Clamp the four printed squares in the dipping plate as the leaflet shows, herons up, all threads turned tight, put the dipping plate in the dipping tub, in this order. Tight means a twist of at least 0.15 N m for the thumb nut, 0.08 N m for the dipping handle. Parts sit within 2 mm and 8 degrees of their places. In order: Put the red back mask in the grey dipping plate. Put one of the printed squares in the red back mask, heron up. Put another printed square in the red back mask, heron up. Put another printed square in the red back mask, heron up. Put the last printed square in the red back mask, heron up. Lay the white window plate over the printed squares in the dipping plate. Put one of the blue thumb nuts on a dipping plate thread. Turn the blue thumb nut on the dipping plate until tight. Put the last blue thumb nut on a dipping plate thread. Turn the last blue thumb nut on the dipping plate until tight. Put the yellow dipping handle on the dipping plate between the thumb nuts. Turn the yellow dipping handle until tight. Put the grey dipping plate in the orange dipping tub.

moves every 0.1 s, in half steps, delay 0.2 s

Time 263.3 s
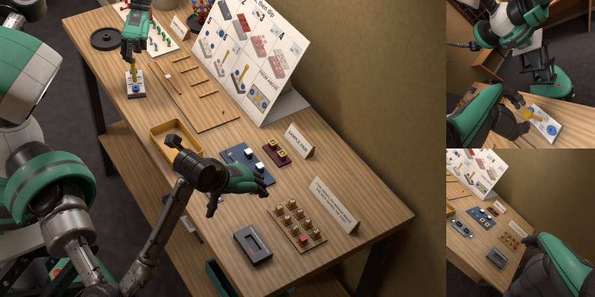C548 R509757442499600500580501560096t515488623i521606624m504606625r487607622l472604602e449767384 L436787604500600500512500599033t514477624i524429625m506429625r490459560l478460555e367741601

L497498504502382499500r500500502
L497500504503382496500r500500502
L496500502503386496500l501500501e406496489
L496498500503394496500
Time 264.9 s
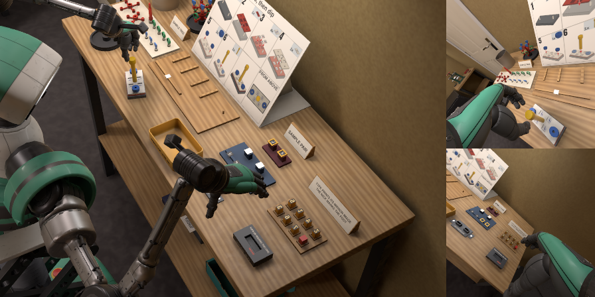C548 R509757441499600500580501560096t515488623i521606624m504606625r487607622l472604602e449767384 L434787604501600499487500401034t514478625i524429625m506429625r490460566l479461560e348732601

L502500495499384503500e594484460
L502502495499384503500e584488458
L503500496501384502500e574494460
L503500496501408502500
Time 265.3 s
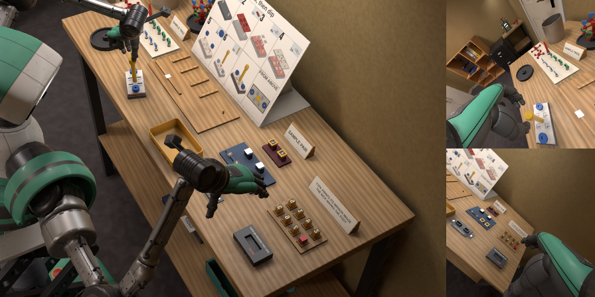C548 R509757441499600500580501560096t515488623i521606624m504606625r487607622l472604602e449767384 L434787603501600500564499423034t514478625i524429625m506429625r490460566l479461560e368727594

L502498499501452502500
hold
hold
L499500498
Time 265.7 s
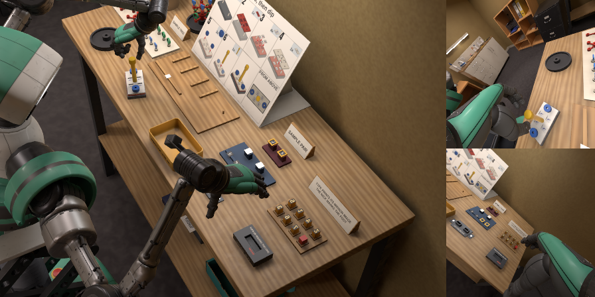C548 R509757441499600500580501560096t515488623i521606624m504606625r487607622l472604602e449767384 L435787602499600500597501475034t514478625i524429625m506429625r490460566l479461560e379727589

L500504500t501494500i500505500m500506500
L502510499501500497500t501488500i500510500m500511500
L500518500t500489500i500511500m500511500
L500522500t500493499i499502500m500503499r500500499l500500499
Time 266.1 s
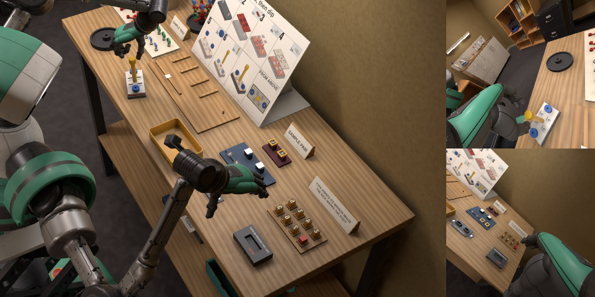C548 R509757441499600500580501560096t515488623i521606624m504606625r487607622l472604602e449767384 L435787602499600500597501475032t515476625i524430625m506430625r490460566l479461560e379728589

L498518501t500499500i500501500m500502500r500501500l500499500
L500512500t501497499i500502500m500502500
Lt501494498i499505499m500504499r500500499l500500499
Lt501491497m500504498r500499498l500500498
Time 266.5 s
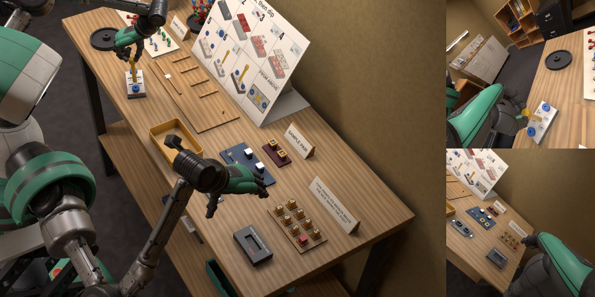C548 R509757441499600500580501560096t515488623i521606624m504606625r487607622l472604602e449767384 L436790602501600501597499476014t515467624i524437625m506439625r490460566l479461559e379729590

Lt502490497i499506498r500500497l500500497
L498502501t502489497i499507498m500503499r500500497
L498506501t502488497m499504499r500500497l501499498
L498510501t502487497i499508498r500499498l501499498
L498512501500526500500t503485496m500504498r500499498
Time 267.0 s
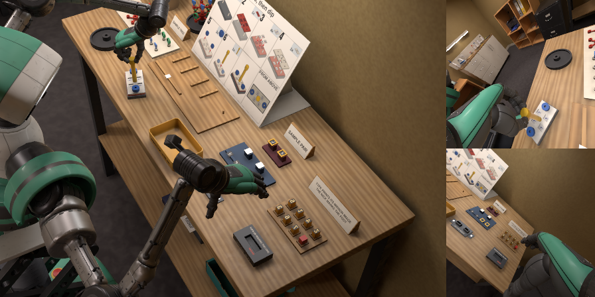C548 R509757441499600500580501560096t515488623i521606624m504606625r487607622l472604602e449767384 L435791602501600500597500476013t514468624i524438625m507441625r490460563l478461557e379729590

L497512504498570501500e469482506
L495510504498604501500t503484495i498510497m500504498r500499498l500500498e448476511
L494510505500616500500t503483494r500499498e430480520
L496510506500618500500t503482494i498511496m500505498r500499498l500499498e419488525
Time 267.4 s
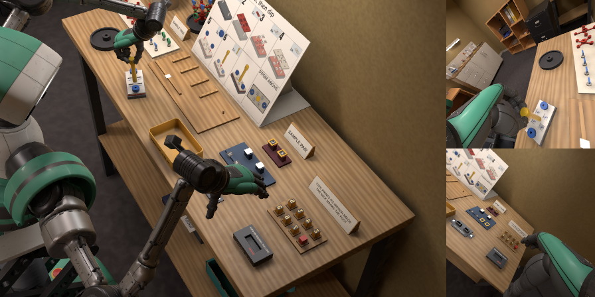C548 R509757441499600500580501560096t515488623i521606624m504606625r487607622l472604602e449767384 L435792602501600500590499456012t514467624i524437626m506442624r490459560l479459555e377727590

L496510506499618503500r500499498l500499498e409510537
L497510508499618503500t504481494r500499498e399540548
L497510508498618501500e389564550
L497508508500618500500
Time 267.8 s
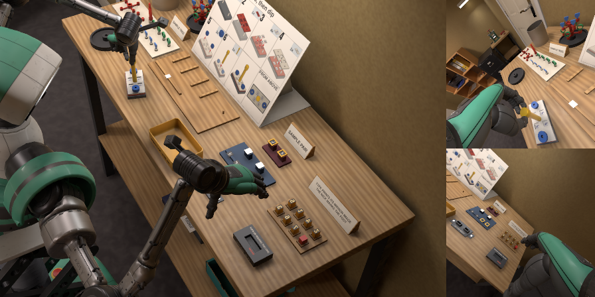C548 R509757441499600500580501560096t515488623i521606624m504606625r487607622l472604602e449767384 L435792603501600500529500404012t514467624i524438625m506443624r490458558l478459552e361725595

L499510507501618502500
L499510507501616502500
L501510506500614500500e421556506
L501510506500610500500
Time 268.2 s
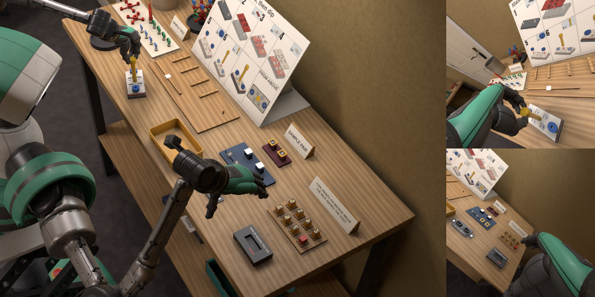C548 R508757441499600500580501560096t515488623i521606624m504606625r487607622l472604602e449767384 L434792604501600500449500414012t515467624i524437625m506443624r490457557l478458551e339737603

L500512504500606500500
L502512504498602501500t503483494i498513496r499499499l500500499
L504512503498600501500e514532511
L503512501498602501500e534530515
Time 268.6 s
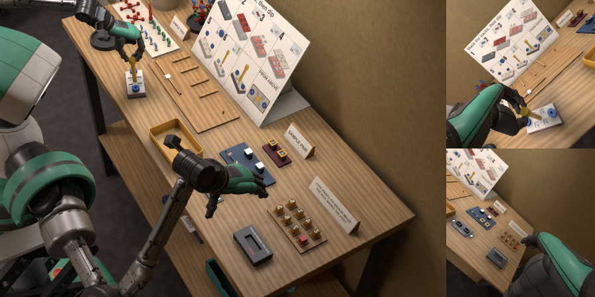C548 R508757441499600500580501560096t515488623i521606624m504606625r487607622l472604602e449767384 L435792604501600501404501474011t515466624i524437625m507443624r490457557l478458551e327747604

L502512499498608501500
L501514497499614503500
L501514497499618503500
L500514496498620501500e607498502
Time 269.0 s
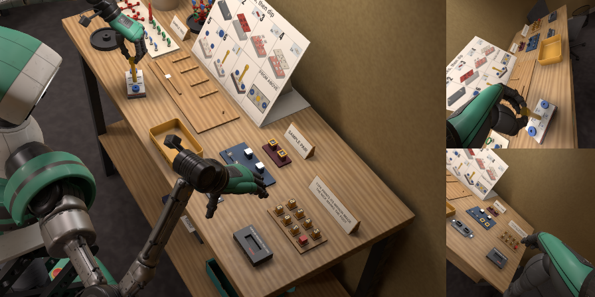C548 R509757441499600500580501560096t515488623i521606624m504606625r487607622l472604602e449767384 L436791605501600501410501543011t515466624i525437625m506442624r489457556l478458551e333751606

L500514496498620501500
L498512496499620503500
L497512495499618503500e611496476
L497512495499618503500e598490469
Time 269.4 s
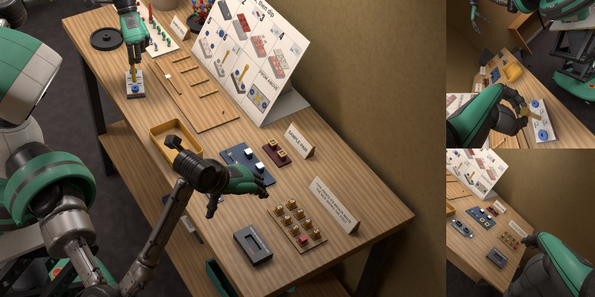C548 R509757441499600500580501560096t515488623i521606624m504606625r487607622l472604602e449767384 L436791604502600501470500596011t515466624i525437625m506443624r489457556l478458551e353751607

L496512495501610502500e581472466
Re503502501 L496512497501598502500e564446458
Re503500501 L496512500501584502500t504481494i497512496m500503499e551430454
L496510500499554503500e532450465
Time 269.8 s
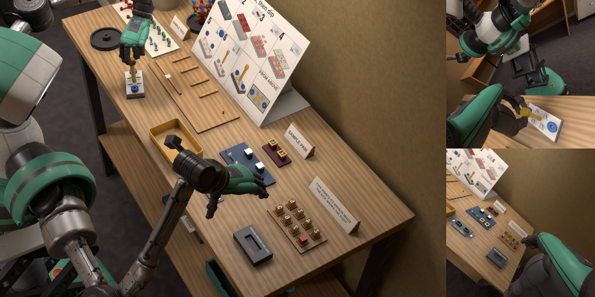C548 R509757441499600500580501560096t515488623i521606624m504606625r487607622l472604602e449767384 L436792603502600500548499587011t514467624i525438625m506443624r489457556l478458551e373748601

Re496498497 L496510502499524503500e513484485
hold
hold
hold
